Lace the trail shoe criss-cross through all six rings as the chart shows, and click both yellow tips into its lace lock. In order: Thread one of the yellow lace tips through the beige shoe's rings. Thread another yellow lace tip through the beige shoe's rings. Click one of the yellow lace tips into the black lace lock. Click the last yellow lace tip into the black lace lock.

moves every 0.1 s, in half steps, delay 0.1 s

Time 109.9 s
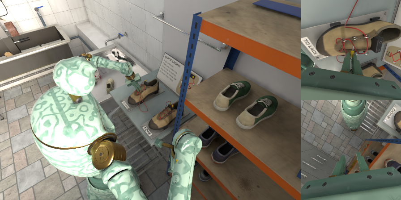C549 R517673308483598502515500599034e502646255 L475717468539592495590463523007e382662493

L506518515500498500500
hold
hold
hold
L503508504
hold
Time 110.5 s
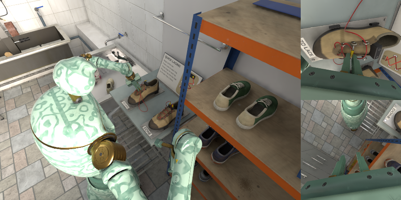C549 R517673308483598502515500599034e502646255 L476719470540592496589462527007e381663492

hold
L501506503
hold
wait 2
L504508505499502502500
L504508505501500503500
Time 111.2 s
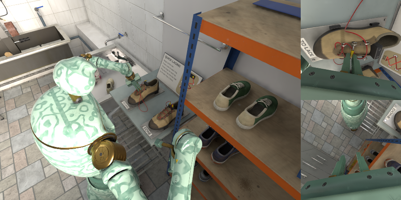C549 R517673308483598502515500599034e502646255 L476719470540592496589462527007e381663492

L505510507501496503500
L507512508502492501500
L509512509503490502500
L508512511503490502500
L505512512503490502500
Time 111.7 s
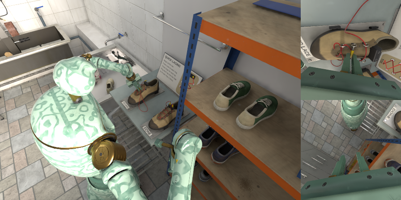C549 R517673308483598502515500599034e502646255 L477720472540592502586462533007e383664492

L503510511503492502500
L503508511501494503500
L504508509501496503500
L503510506
L502508505499500502500
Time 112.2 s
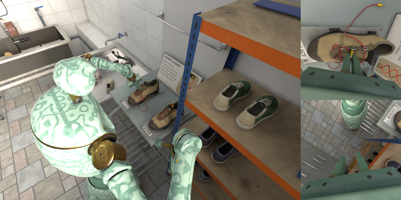C549 R517673308483598502515500599034e502646255 L477721474539592507584462539007e384664492

hold
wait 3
L504508505
L502510508
L500510512
L498508512
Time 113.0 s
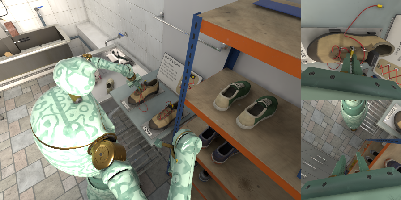C549 R517673308483598502515500599034e502646255 L477721474539592507584462539007e383664492

L499508511497502501500
L501508510
L501508510
hold
L502508505
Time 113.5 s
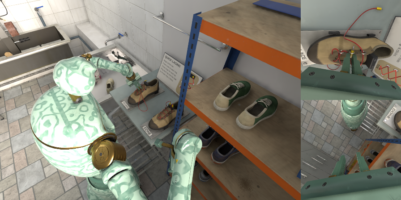C549 R517673308483598502515500599034e502646255 L476721477539592507584462539007e382664492

hold
hold
hold
L503508504499502502510
L503508504499502502508
hold
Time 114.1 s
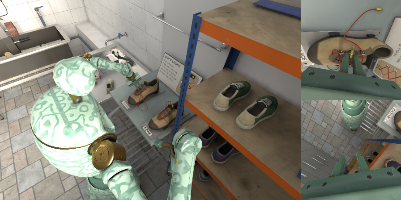C549 R517673308483598502515500599034e502646255 L476721477539592507584462539016e382664492

hold
L503504504
L498498503
L495492504499500502503
L495492504
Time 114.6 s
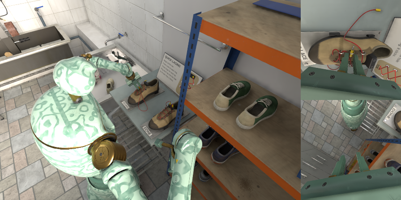C549 R517673308483598502515500599034e502646255 L475720477539592507584462539015e381663492

L498496503497502501500
L500502504
hold
hold
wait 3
L501508510501502503500
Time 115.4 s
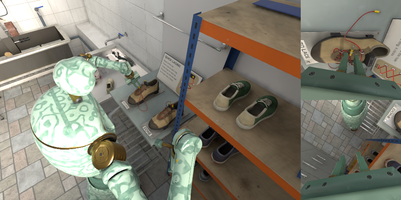C549 R517673308483598502515500599034e502646255 L474718477539592507583462539018e380662493

L498510520505500503500
L493512528507498504500
L491516532506498506500
L499520527504500505500
L505524516
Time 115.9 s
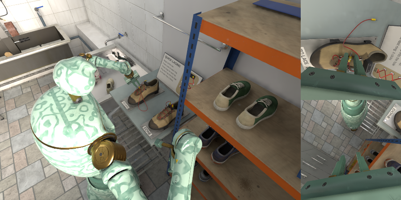C549 R517673308483598502515500599034e502646255 L472719483537592513583461539018e379662492

L506522510
L507516508499500502500
L506512506
hold
hold
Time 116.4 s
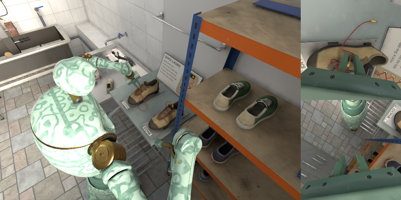C549 R517673308483598502515500599034e502646255 L473722484536592514584461539018e380663492

L503508502499502502482
hold
hold
hold
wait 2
L502506508499508502500
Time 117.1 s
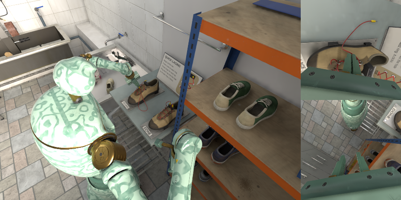C549 R517673308483598502515500599034e502646255 L473722484536592514584461538002e380663492

L504506514500518500500
L505508519500530500500
L506506526503540502500
L507498536520538505500
L507488545533528507500
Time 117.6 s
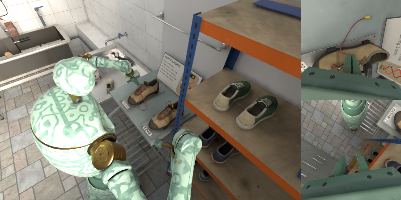C549 R517673308483598502515500599034e502646255 L473722489539592509590460516002e379663492

L506482554534520510500
L502482561525512512500
L487488564506506517500
L469492563493500521500
L448494556488496525500
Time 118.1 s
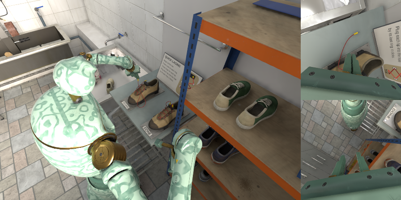C549 R517673308483598502515500599034e502646255 L471716503531592523595469497002e381660493

L431492549486496529500
L423494547484496528500
L427498544485496526500
L439510530486502524500
L458528513487514520500
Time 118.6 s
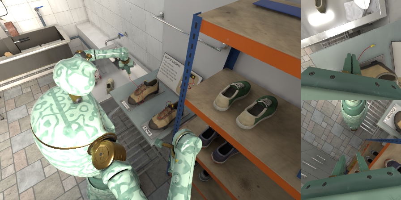C549 R517673308483598502515500599034e502646255 L451713515507599513600493504002e378656493

L485554485489528512500
L508576461490538506500
L518586451489542503500e505512498
L519588449490542501500e508512498
L517580457491536500500
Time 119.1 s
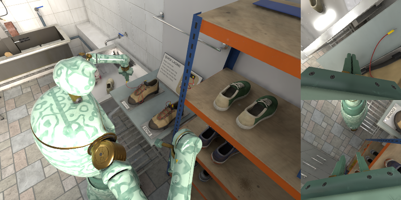C549 R517673308483598502515500599034e502646255 L448729506500600503597501474002e379661493

L512570470493526501500
L510556487496514500500
L507542499497506501500
L506530506
L505522507500502500519
